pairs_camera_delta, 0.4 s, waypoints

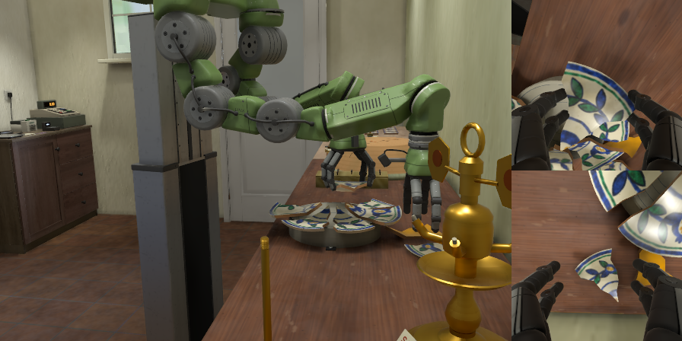R 353 98 1023, 3 98 20, 16 -20 97, 106, tips 18 -61 147, 18 61 147, -18 61 147, -18 -62 147. L 252 33 1301, 4 98 19, 96 -9 26, 87, tips 19 53 147, 18 -50 147, -18 -51 147, -18 54 147. Base. Camera 392, -3 -98 -19

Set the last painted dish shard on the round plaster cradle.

R: position x=+18 y=+32 z=+1 rotation rx=-0.5 ry=-14.1 rz=-3.3 grip=+1 thumb thumb_x=+0 thumb_y=+0 thumb_z=+0 index index_x=+0 index_y=+0 index_z=+0 middle middle_x=+0 middle_y=+0 middle_z=+0 ring ring_x=+0 ring_y=+1 ring_z=+0 | L: position x=-8 y=+3 z=+1 rotation rx=-0.2 ry=+1.6 rz=+0.9 grip=-15 thumb thumb_x=+0 thumb_y=-11 thumb_z=+0 index index_x=+0 index_y=+18 index_z=+0 middle middle_x=+0 middle_y=+19 middle_z=+0 ring ring_x=+0 ring_y=-19 ring_z=+0 | base forward=+0 left=+0 turn_left=+0.0
